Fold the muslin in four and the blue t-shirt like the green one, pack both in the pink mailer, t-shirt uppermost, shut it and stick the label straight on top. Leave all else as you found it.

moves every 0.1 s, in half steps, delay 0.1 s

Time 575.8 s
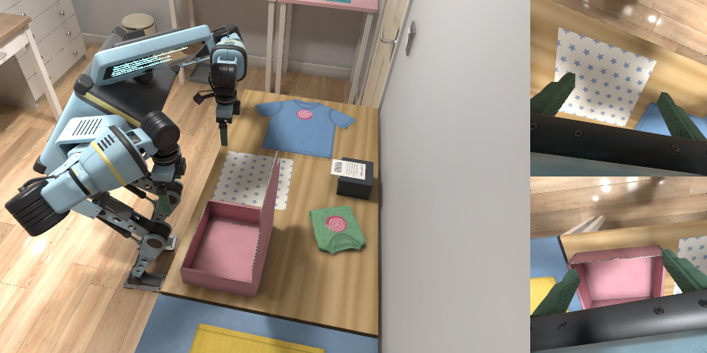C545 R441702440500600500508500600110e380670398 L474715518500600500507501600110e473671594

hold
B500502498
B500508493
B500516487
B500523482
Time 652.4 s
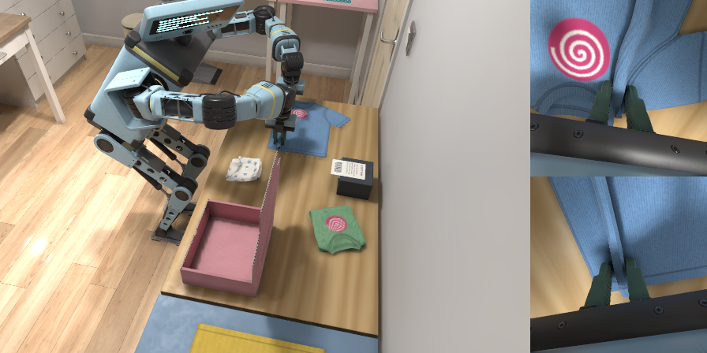C545 R521755555500600500598500480020e470679501 L533757615500600500402500519017e506692686

R500508498 L500508502500500500497
R500508498500500502497
L502508500502500502497
R500508500500500500497 L502508500502500502500
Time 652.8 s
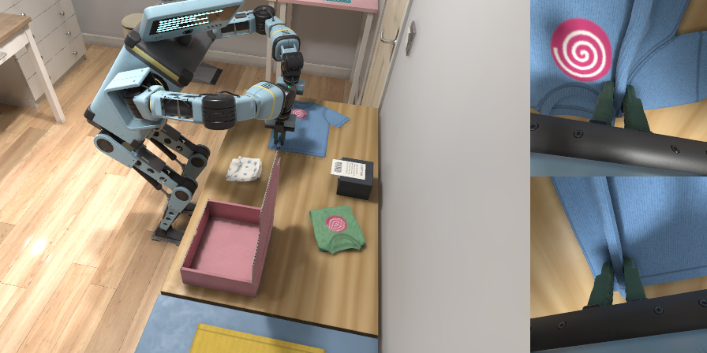C545 R521755555500600501598500480015e470679501 L533757615500600500402500519012e506692686

L500508502500500500497
R500510498498500500497
L500508502500500500497
R502508498500500502497
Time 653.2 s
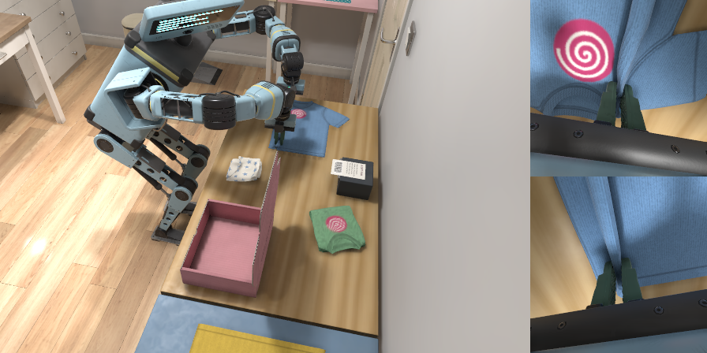C545 R521755555500600500598500480010e470679501 L533757615500600500402500519005e506692686

hold
hold
R500508500
L500510500500500502508
hold
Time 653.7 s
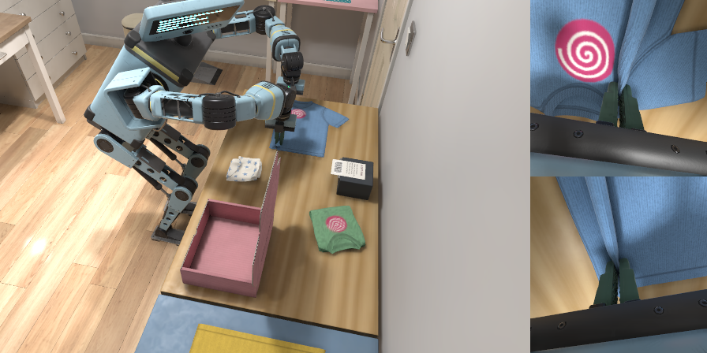C545 R521755555500600501598501480005e470679501 L533757615500600500402500519005e506692686

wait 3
R500502500 L500504502
R502496500 L500496502
R504482499 L504482499
R506468499500500500497 L506468499
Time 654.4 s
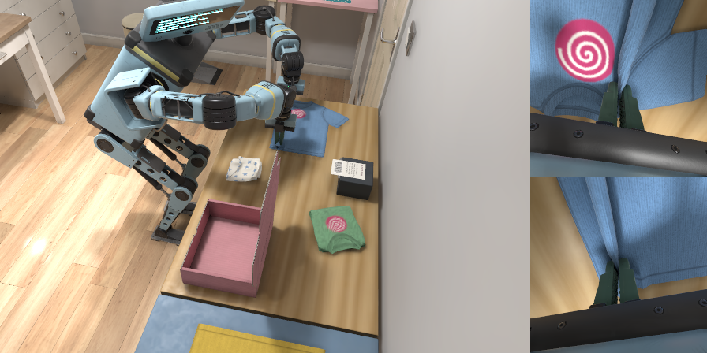C545 R521754555499600500598501480005e470679501 L533756615499600500402499519005e506692686

R510456496 L510456498
R515450495500500498500 L514450498
R520444497499500496507 L518444497499500496500
R522440496497500494500 L520440497501500494500
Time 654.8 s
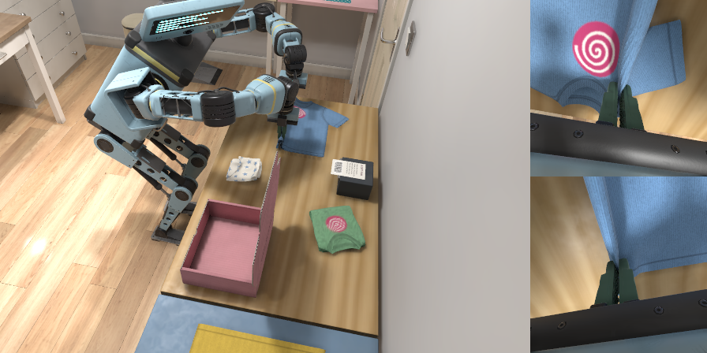C545 R523745554500600501598500480004e469676501 L536747615499600500402499519005e506688685

R526438496497500492500 L524438496499500492500
R528442495498500490500e494470511 L527442493498500490500
R528448495498500488500 L528448495498500488500
R527452493498500488500 L526452496498500488500
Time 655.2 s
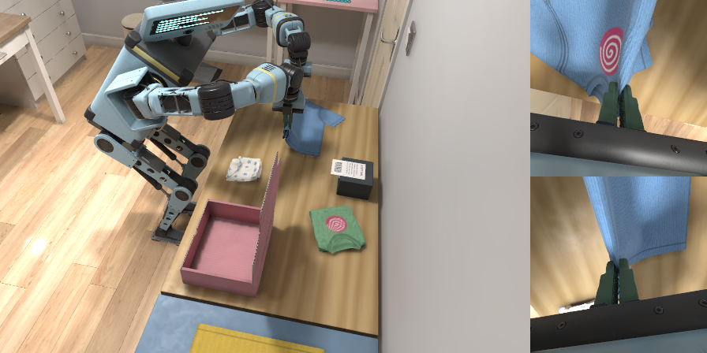C545 R528732554506600499598494481004e468670503 L541734614505600499402505519005e505682683

R524460496498500490500 L523460494498500490500
R522468496497500492500 L521468494499500492500
R516478497497500494500 L516478497499500494500
R512484498499500494500 L510486500499500494500e496484499
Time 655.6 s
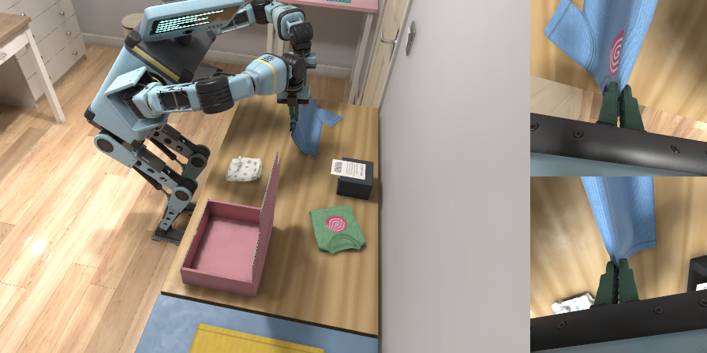C545 R534723552513599497597487481004e467666505 L546725612513599498403513519005e505678681

L506492499e496488501
hold
hold
hold
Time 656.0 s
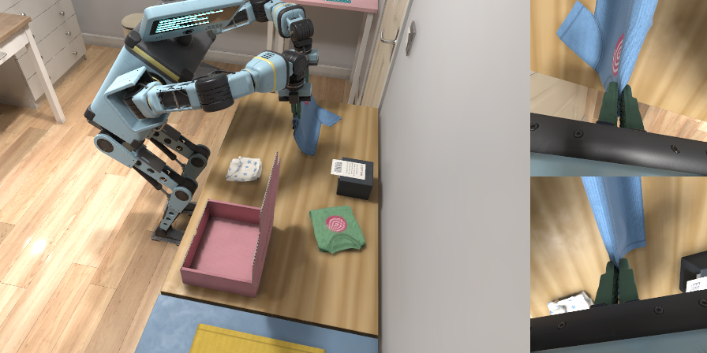C545 R535721552515599497597484481004e467665505 L548723612515599497403516519005e504676681

hold
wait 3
R494504501499500496500 L494506501499500496500
R488510502498500490500 L488512502498500490500
R478518504498500486500 L479518506498500486500
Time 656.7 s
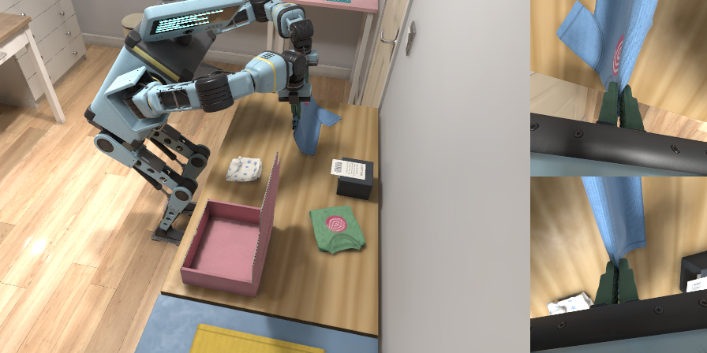C545 R535722552516599497597483481004e467665504 L547724612516599497403517519005e504677682

R470524505498498486500e485506472 L471524507496500487500
R463532506498498486500e486516468 L465532508496500487500
R459538509498500486500e487516470 L461538509498500486500
R455540510497500484500e485508474 L457542509497500484500
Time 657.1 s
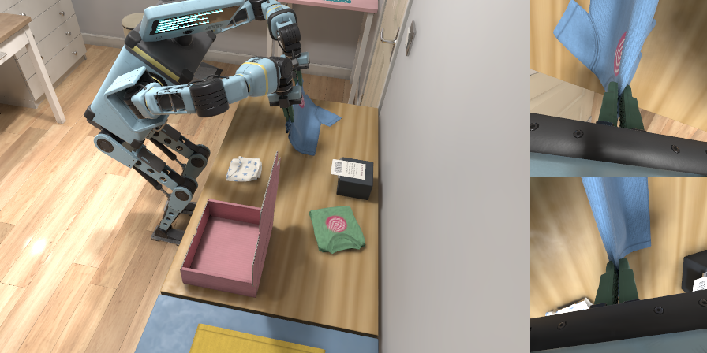C545 R528727553527596495595473482004e463667498 L541729614527596494406527519005e503678689

R451544510497500484500e490516475 L453544510497500484500
R451546510498500486500e496528476 L451548510497500484500
R451548510498500486500e499526482 L453548510498500486500
R453544508497500484500 L455546510498498486500
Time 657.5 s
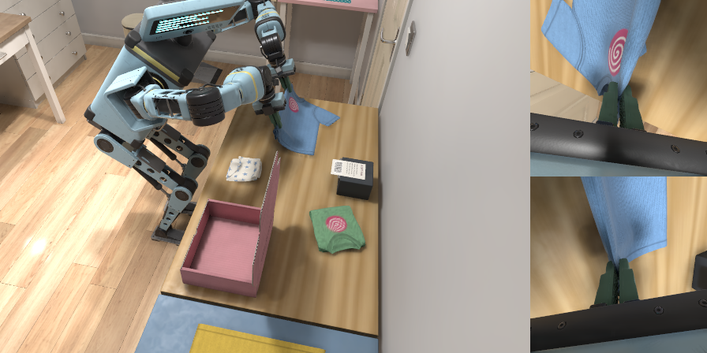C545 R518736556538592493591461482004e461671493 L531739616538592492410539518005e501681695

R455542510497500484500 L457542509497498484500
R459536509498500486500 L461538509498500486500
R463532506498500488500 L465534508498500488500
R468528505498500490500 L469526507498500488500
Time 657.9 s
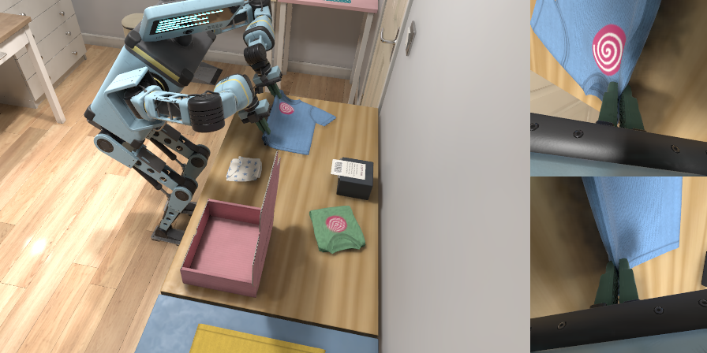C545 R508745557548587491585451483004e462674492 L521748617548587491414549517005e501685697

R472522505496500490500 L472522505498500488500
R478516504496500490500 L478518504498500490500
R484512503499500492500e508502509 L485514505499500492500
R490508502499500496500 L490508504
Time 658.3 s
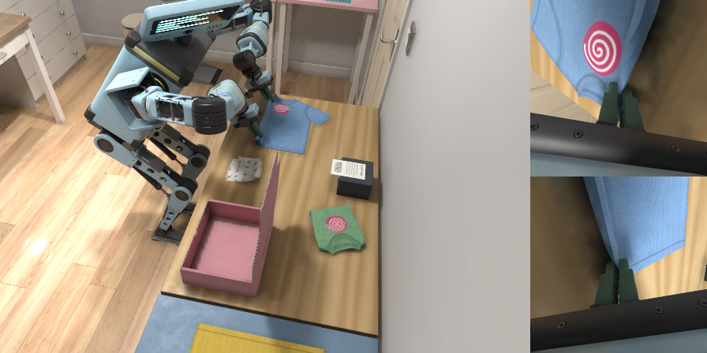C545 R502750558555583489581444484004e464677493 L515753619555583489419556516005e502689697

hold
L500500500
hold
hold
hold
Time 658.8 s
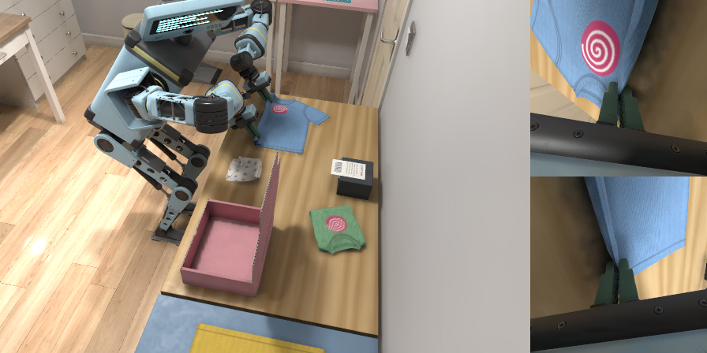C545 R501751559556582489580442484004e465677494 L514754619556582489420558516005e503690697

R500496500500500500518 L500496500500500500517
R498494500 L498494500
R490490502500500502500 L490490502500500502500
R484486503501500506500 L484486503501500506500
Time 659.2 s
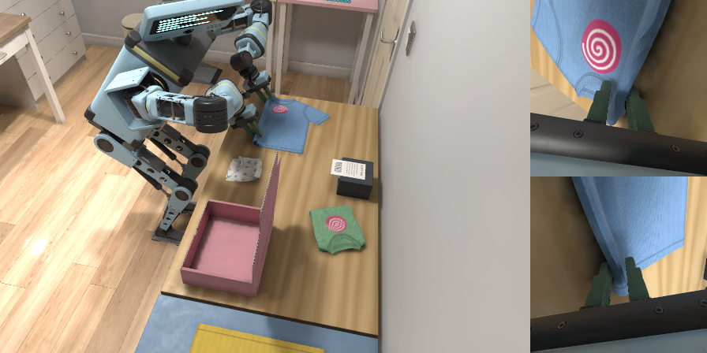C545 R501751559556582489580443484022e465677494 L513753619556582489420557516022e502689697

R480480503502500510500 L480480503502500510500
R480474503502500514500 L478476504504500513500
R484470503503500518500 L483470505505500517500e491468506
R488468502503500520500 L488468502503500520500
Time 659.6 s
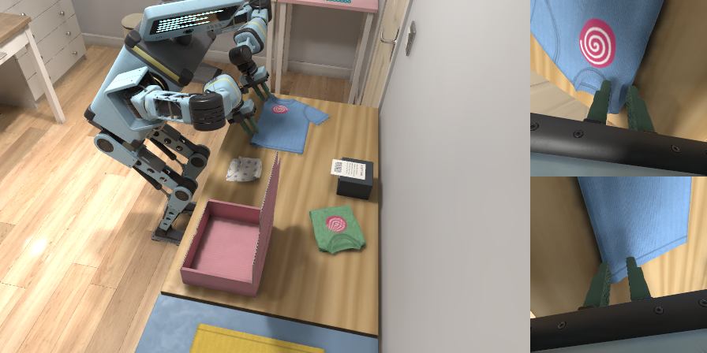C545 R497746560549587490585450484022e463673493 L509748620549587491415550517022e502686697

R492480503502500514500e489482494 L492478501502500514500
hold
R502500500
hold
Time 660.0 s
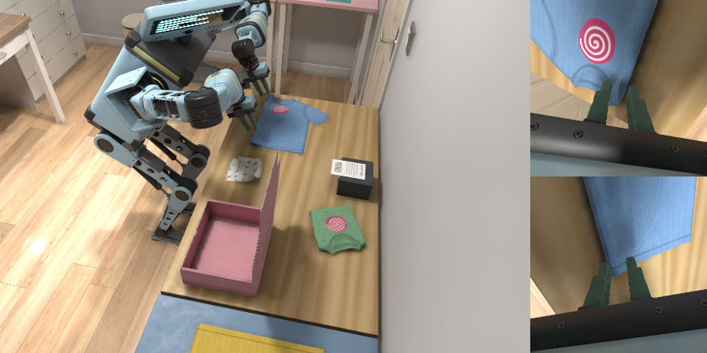C545 R495742560542590492589457483022e460670492 L508744620542590492411543517022e500682699

hold
hold
R508488499502500510539 L508486499502500510539
R518476497503500520500 L518474497503500520500
R529474493506500521500 L529474493504500524500
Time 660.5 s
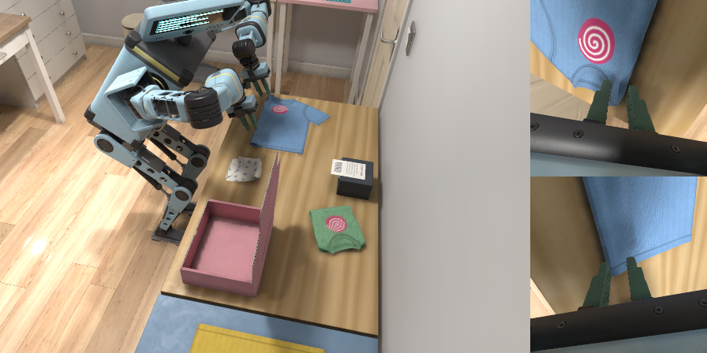C545 R496741560540591492590460483029e460670492 L508743620540591492410540518029e500681699

R541480491506500523500 L539480491504500524500
R551488489504500524500 L551486487504500524500
R559494490504500524500 L559492488504500524500
R565502487504500522500 L565500487504500522500
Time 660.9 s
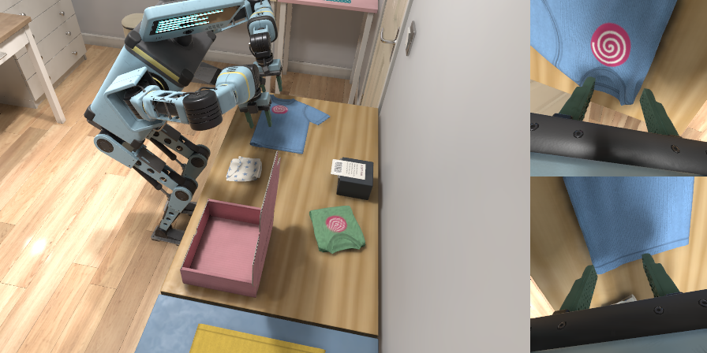C545 R504736558523597496595477482061e460671491 L517739618523597495405523519061e501681697

R567508487503500520500e529516528 L565506487503500520500
R563514487503502518500 L563512487503500518500
R557518488502502514500 L559518488503500516500
R551520489502500512500 L551520489502500512500
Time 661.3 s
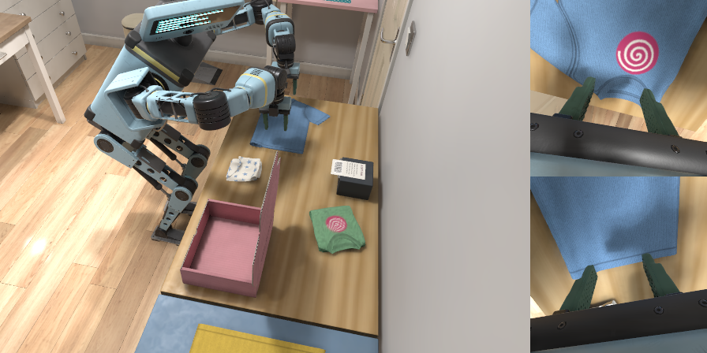C545 R519738555507600499598493481061e466675497 L531740616507600498402507519061e504684689

R543522493502500510500 L543520491503500508500e510510464
R532518495 L531518493501500504500e506502475
R522514496 L522514496e504508487
R510508496 L510508500500500500500e501504496
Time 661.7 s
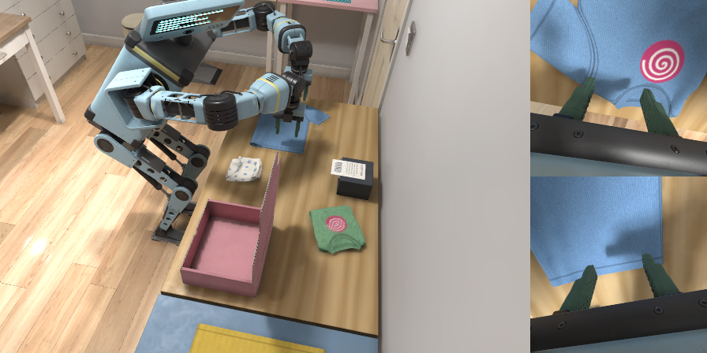C545 R528742554499600500598501481061e471680502 L541744613499600500402499519061e506686682

R504502499 Le501500496
hold
R500500500
hold
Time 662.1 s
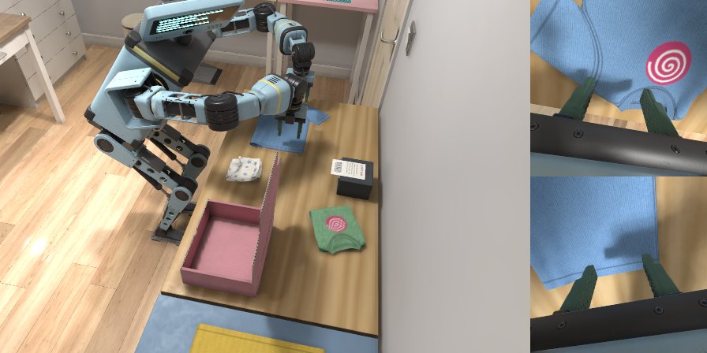C545 R529743553500600500598500480061e472681503 L542746613499600500402499519061e507687681

hold
R500506500 L502506500
R502514500 L502514502
R502524500 L504524501
R502530500500498500500 L505528503
